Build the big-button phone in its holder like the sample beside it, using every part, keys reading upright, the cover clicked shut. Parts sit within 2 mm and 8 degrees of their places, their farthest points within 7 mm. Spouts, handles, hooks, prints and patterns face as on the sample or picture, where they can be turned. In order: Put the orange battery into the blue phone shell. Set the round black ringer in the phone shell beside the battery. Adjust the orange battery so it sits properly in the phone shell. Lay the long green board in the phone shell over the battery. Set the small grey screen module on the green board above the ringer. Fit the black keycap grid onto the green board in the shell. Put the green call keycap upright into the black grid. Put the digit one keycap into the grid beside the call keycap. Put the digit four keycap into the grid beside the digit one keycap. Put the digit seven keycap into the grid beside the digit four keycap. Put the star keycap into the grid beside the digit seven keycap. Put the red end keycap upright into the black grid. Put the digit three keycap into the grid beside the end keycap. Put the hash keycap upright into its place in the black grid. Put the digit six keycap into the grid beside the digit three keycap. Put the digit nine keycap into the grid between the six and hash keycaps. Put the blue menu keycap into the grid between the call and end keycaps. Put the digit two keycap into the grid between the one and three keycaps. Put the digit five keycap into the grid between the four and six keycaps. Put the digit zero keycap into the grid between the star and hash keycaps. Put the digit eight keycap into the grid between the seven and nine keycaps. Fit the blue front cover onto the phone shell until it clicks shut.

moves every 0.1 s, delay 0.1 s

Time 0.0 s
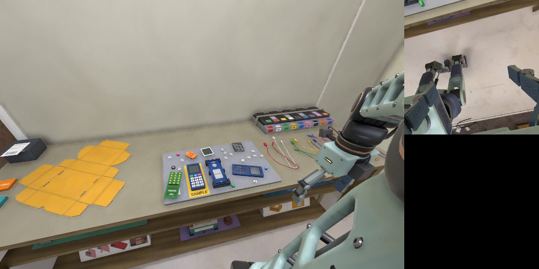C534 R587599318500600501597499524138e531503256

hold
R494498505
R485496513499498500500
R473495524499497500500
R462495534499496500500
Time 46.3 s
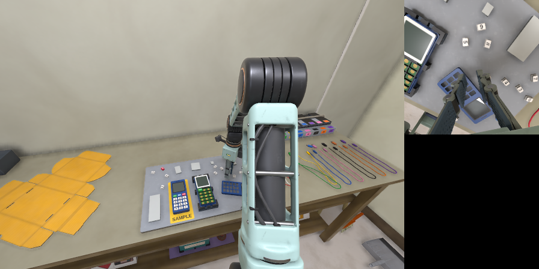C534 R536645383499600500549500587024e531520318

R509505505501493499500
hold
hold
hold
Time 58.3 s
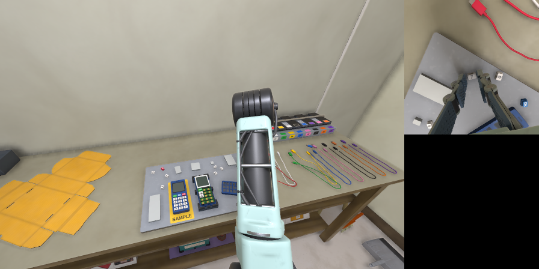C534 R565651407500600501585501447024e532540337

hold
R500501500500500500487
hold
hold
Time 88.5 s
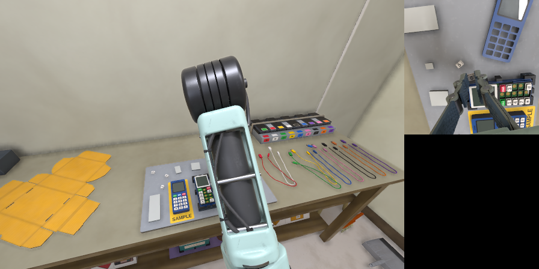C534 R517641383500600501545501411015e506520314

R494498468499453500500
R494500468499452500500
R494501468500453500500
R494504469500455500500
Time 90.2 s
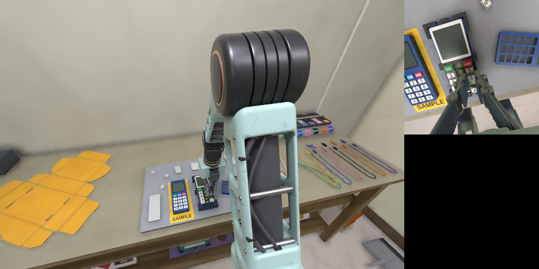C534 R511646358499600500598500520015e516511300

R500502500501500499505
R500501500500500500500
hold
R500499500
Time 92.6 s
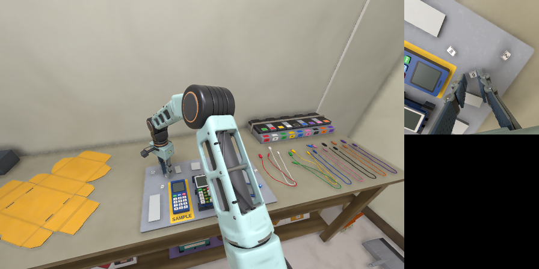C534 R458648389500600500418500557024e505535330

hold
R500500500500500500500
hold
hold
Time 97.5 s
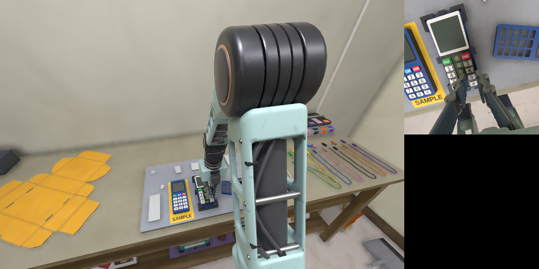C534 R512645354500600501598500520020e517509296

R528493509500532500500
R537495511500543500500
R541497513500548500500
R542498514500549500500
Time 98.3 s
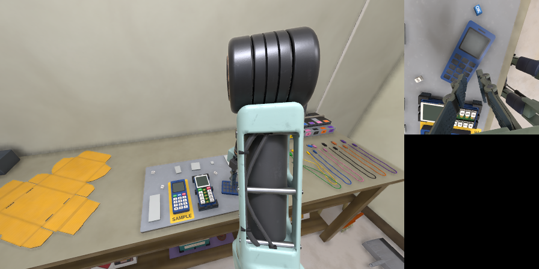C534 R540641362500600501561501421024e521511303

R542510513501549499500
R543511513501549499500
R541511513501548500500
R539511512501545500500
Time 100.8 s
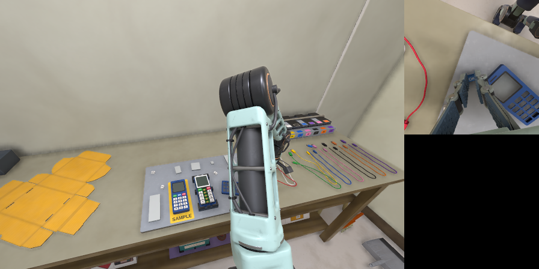C534 R574652371500600501434501425015e524527326

R494483500500493500500
R482481498500482500500
R469483496500469500500
R460486496500460500500
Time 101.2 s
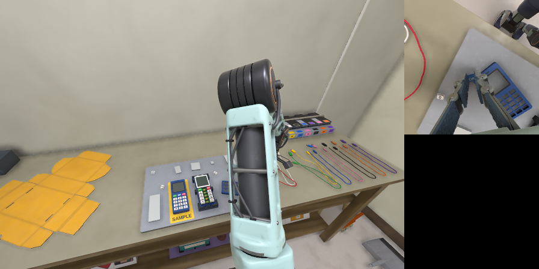C534 R570647371500600501445501416015e523523321

R457489495499456500500
R456491495499455500500
R455492495499454501500
R456494495500454501500
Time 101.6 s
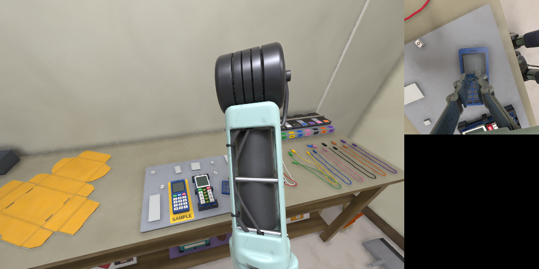C534 R550641369500600501515501401015e519516310

R456497495500454501500
R455498495500454501500
R455500495500454500500
R455502495500454500500
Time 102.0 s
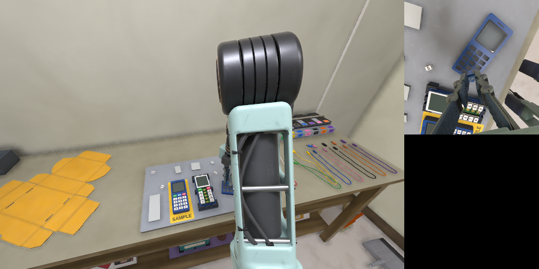C534 R533640367500600501569501428015e518512303

R457504494499455501500
R457506494499456501500
R460508495500459501500
R470508497500470501500
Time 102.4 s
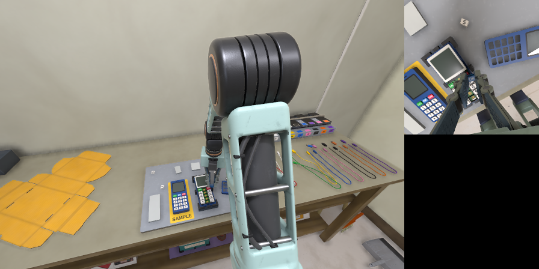C534 R514641365500600500599500488015e515511302

R483505498500482501500
R493502499500491501500
hold
R500500500
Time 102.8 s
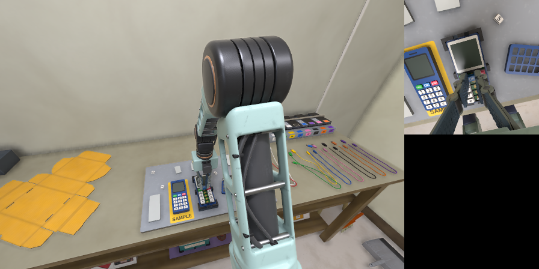C534 R505644365499600501598501521015e514512303

hold
hold
R500502501
R501504501501500499500
R501504501
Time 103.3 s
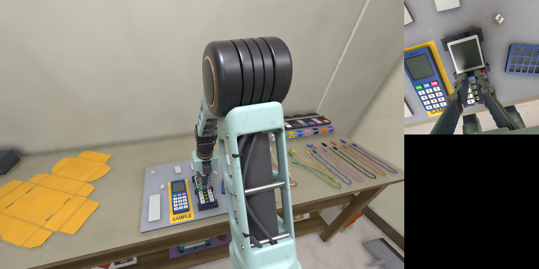C534 R505644365499600501598501521015e514512303

R500504500
hold
R500501500500500500510
R500500500500500500505
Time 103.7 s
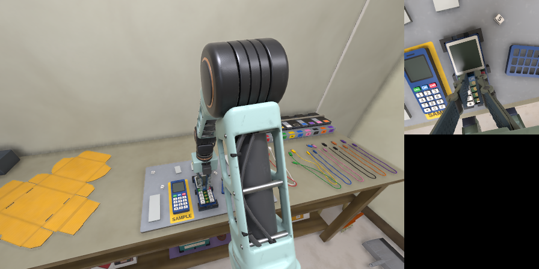C534 R505645365500600501598500521015e513513304

hold
hold
R500499500
R497494501500501500500
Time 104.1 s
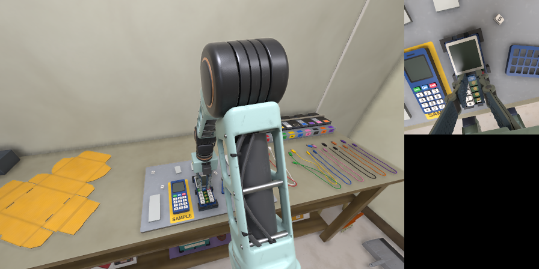C534 R505645365500600501598500521020e513513304

R491489504
R476489511500502500500
R459492518500503500505
R447496524500504500500
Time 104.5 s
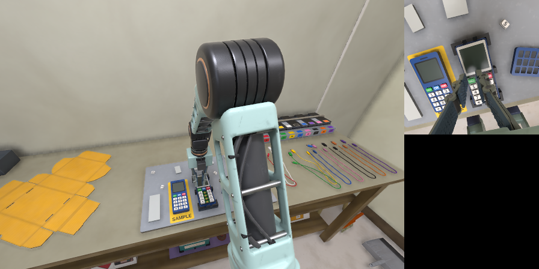C534 R497641369500600502598500518020e512513303

R442498526500504500500
R440501527500504500500
R439504527500505500500
R440508526500505501500
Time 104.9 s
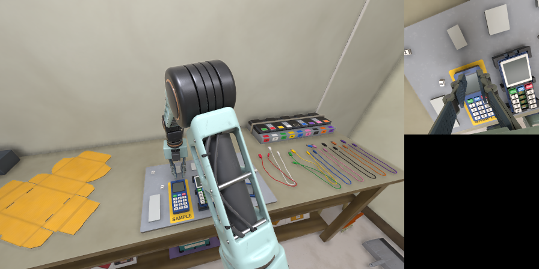C534 R472641380501600500599499512025e500520311

R440511526501504501500e465534519
R441514526501504501500
R446515524501504501500
R460512518501503501500
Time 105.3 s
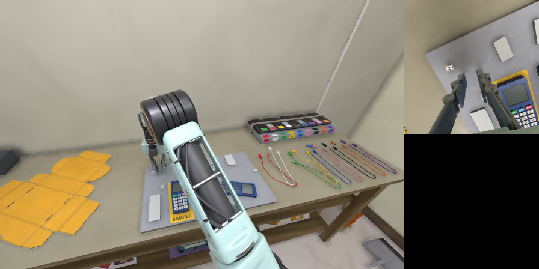C534 R447645392501600500600499505025e485536321

R477508511501502501500
R490504505
hold
hold
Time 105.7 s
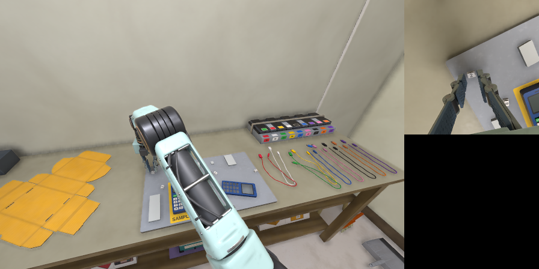C534 R438648396500600501600500503025e479547325

hold
hold
R500504501
R500508500
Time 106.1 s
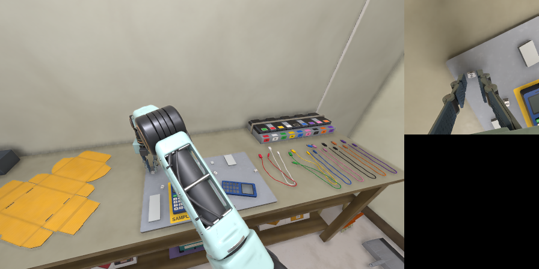C534 R438648396500600501600500503025e479546325

R500509500
R500507500
hold
R500501500500500500486
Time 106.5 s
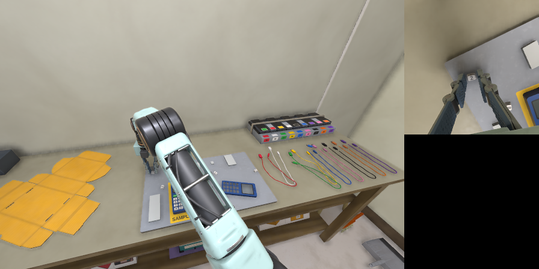C534 R438652396500600501600500503025e478548326

hold
hold
hold
R502498499
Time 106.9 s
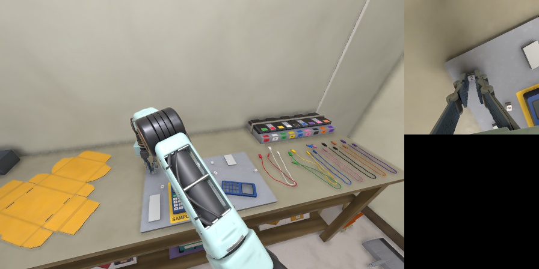C534 R438652396500600501600500503015e478548326

R511489495
R522479489500499500500
R537476482500497500500
R549480476500496500500
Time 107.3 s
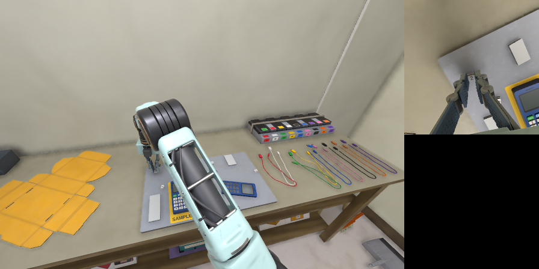C534 R444646392499600501600501504015e481541323

R555485473499496500500
R556488472499496499500
R556492472499496499500
R556495472499496499500
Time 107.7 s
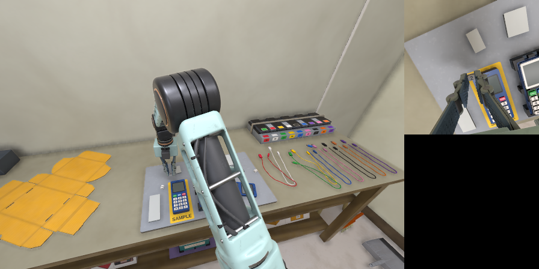C534 R467640380499600502599501510015e495524313

R556498472499496499500
R555501473499495499500
R554505473499496499500
R550508475499496499500
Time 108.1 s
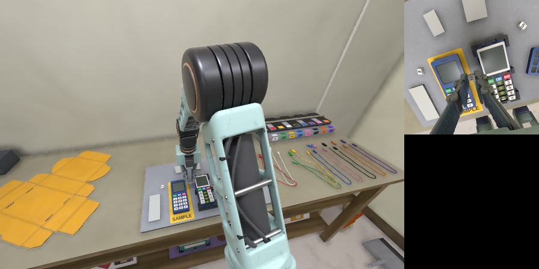C534 R492640368499600502599501517015e508514304

R537509481
R522507489500499499500
R510504495
hold
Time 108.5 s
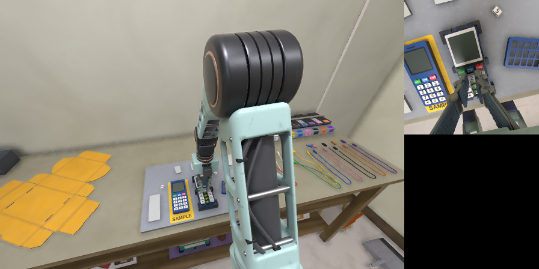C534 R505643361500600502598500520015e514511300

hold
hold
R500502501500499500500
R500504501
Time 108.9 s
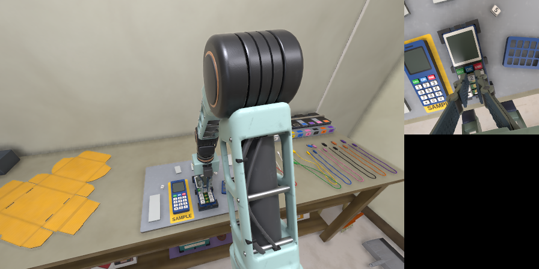C534 R506643360500600501598500520015e514511300

R499505500
R499505500
R500503500
R500501500500500500510
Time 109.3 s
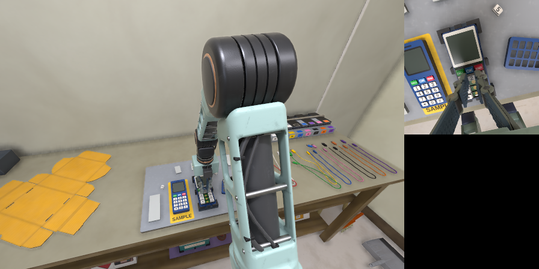C534 R505645361500600501598500521015e514511301

R500500500500500500505
hold
hold
R500499500
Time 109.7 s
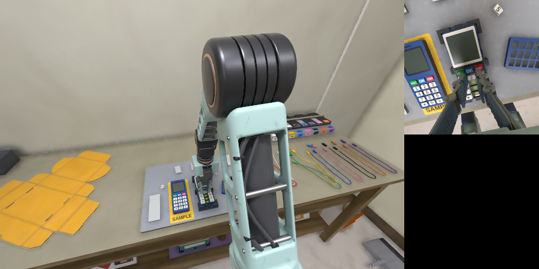C534 R505645361500600501598500521020e514511301

R501495502500502500500
R503491507500506500500
R509491520500517500500
R515495533500528500505
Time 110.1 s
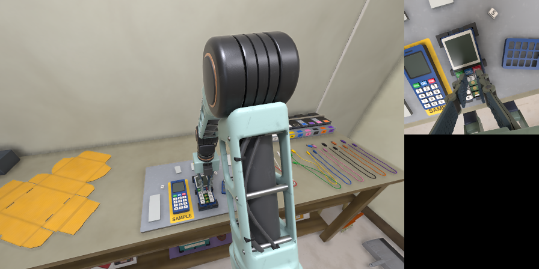C534 R506643362500600501599500517020e514511301

R519501542500535500500
R520506546500539500500
R521511546500539500500
R520513543501537500500
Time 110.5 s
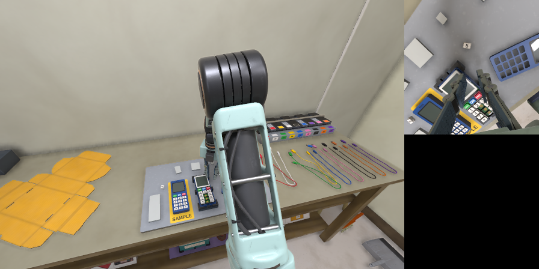C534 R514643379500600500595500468025e512517311

R514513531501527500500
R508511519501517500500
R504506509
R502501502501502500500
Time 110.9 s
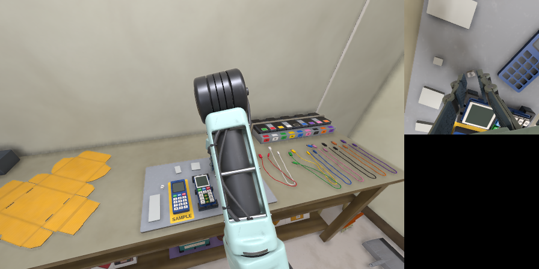C534 R521649393500600500572500431025e510527323

R500499499501500500500
hold
R499501500
R500504500
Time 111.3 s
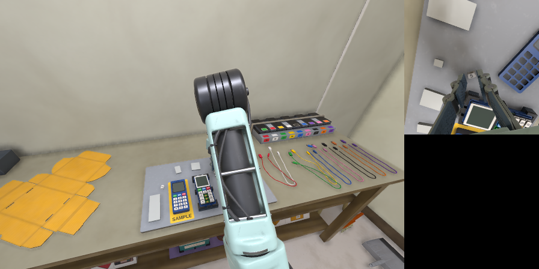C534 R521649393500600501572501431025e510527323

R500508500
R500509500
R500507500
hold
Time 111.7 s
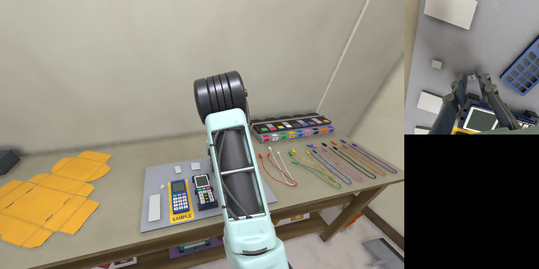C534 R521652393500600501572501431025e510528324

R500501500500500500486
hold
hold
hold
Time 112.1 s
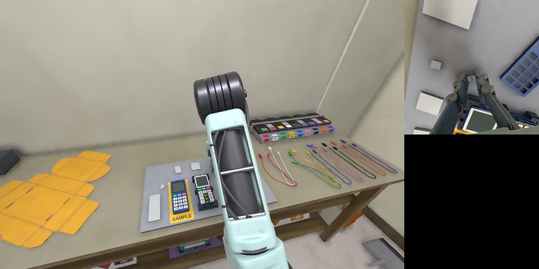C534 R521652393500600501572501431015e510528325

R499498498500498500500
R495485488500491500500
R490472475500481500500
R484472457500468500500
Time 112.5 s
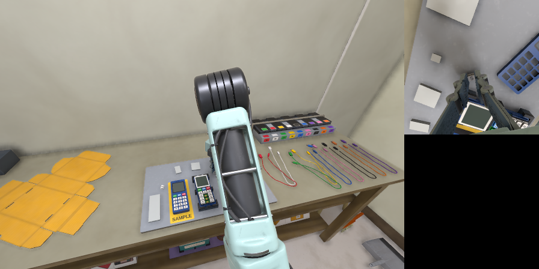C534 R519648389500600501578501438015e510526322

R479481444499457500500
R477490440499454500500
R478497443499456500500
R485504458499468500500
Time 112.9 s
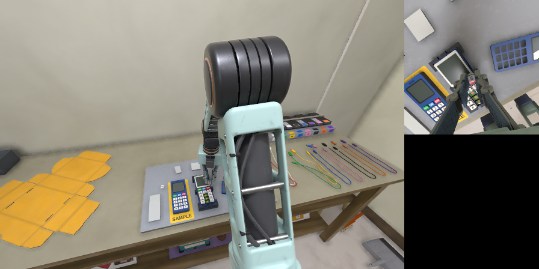C534 R510641366500600502600500495015e514513304

R491509474498481500500
R495507489498491500500
hold
R500500500
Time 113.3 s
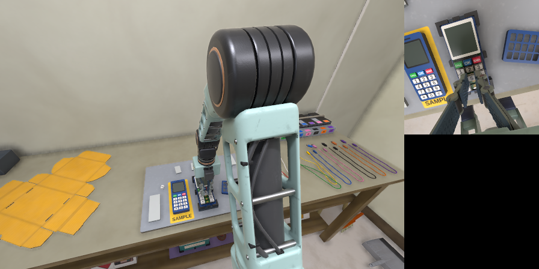C534 R506644357500600501598500521015e515510297

hold
hold
R500502500
R500504500
R500505501
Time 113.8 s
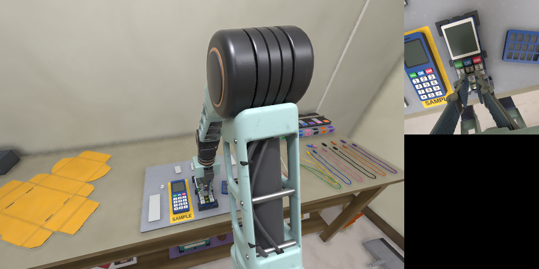C534 R506644357500600501598500521015e515510298

R500504500
R500503500
R500501500501500500510
R500500500500500500505
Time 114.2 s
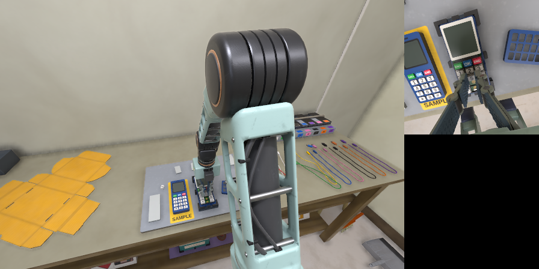C534 R506646357500600501598500521015e515510299

R500500500500500500500
hold
R501499500
R503495501
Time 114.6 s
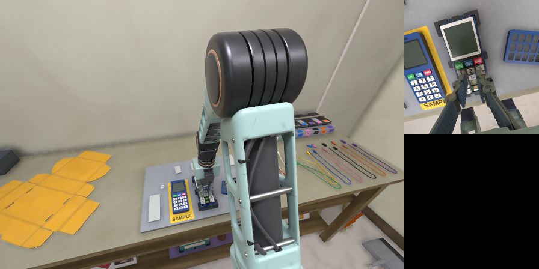C534 R506646357500600501598500521020e515510299

R508491504500499500500
R521490512500497500500
R534491521500496500504
R544494528500495500500
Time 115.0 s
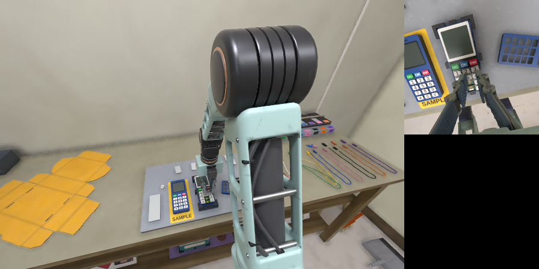C534 R511642359500600501597500523020e517510298

R549497530500494500500e511508520
R551499530500494500500
R551501530500494499500
R551504531500494499500
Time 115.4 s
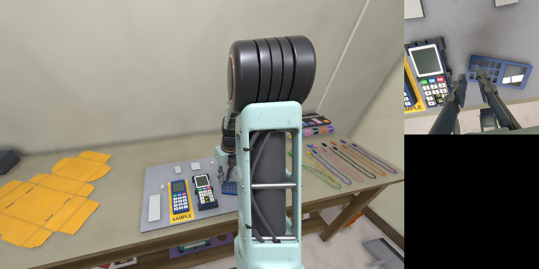C534 R532641371499600501595500531024e523513306

R550507531501494500500
R551509531501494500500
R551511530501494499500
R548512529501494499500
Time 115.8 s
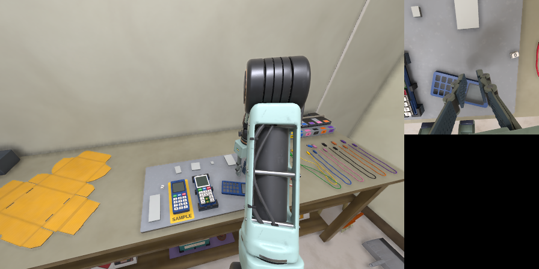C534 R554643384499600501592500540024e532521318

R545512527501495499500
R534510520501496499500
R520507512
R508503505501499500500
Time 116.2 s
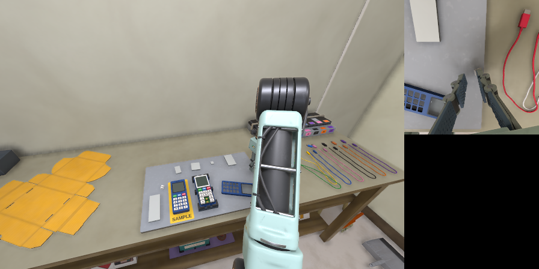C534 R573648395500600500588500547024e542531327

R502501501
R500500500
hold
hold
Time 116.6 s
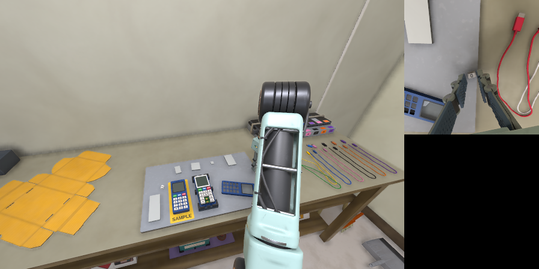C534 R576649396500600501588500548024e544532329

hold
R500504500
R500508500
R500509500
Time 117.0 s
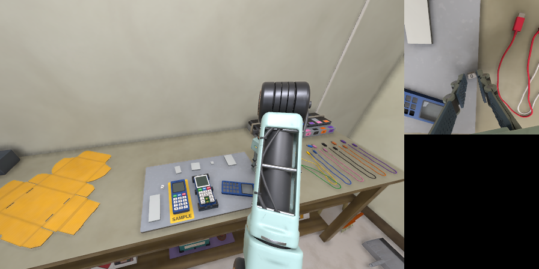C534 R576650396500600501588499548024e544533329

R500507500
hold
R500501500500500499487
R500500500
